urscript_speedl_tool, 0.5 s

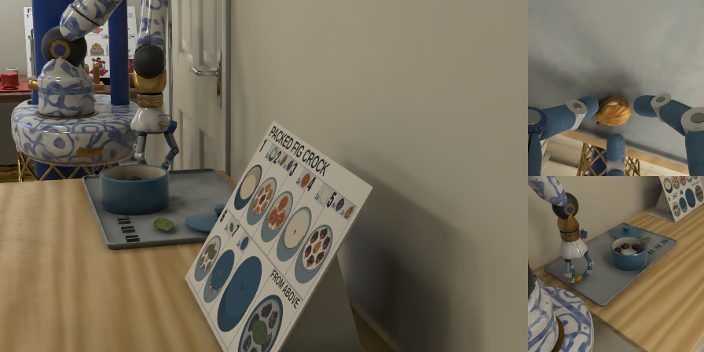R -259 509 2007, -1 100 0, -99 -1 -16, 38, tips 0 -27 146, 24 13 146, -23 13 146. Base. Camera 1341, 0 25 97, 100 -1 0

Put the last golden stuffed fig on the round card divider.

speedl(in_tool([0.000, -0.001, 0.012, 0.00, 0.00, 0.00]), a=5)
rq_move(190)
set_thumb([0.000, 0.004, 0.000])
set_index([-0.004, -0.002, 0.000])
set_middle([0.003, -0.002, 0.000])
set_base([0.000, 0.000, 0.000])
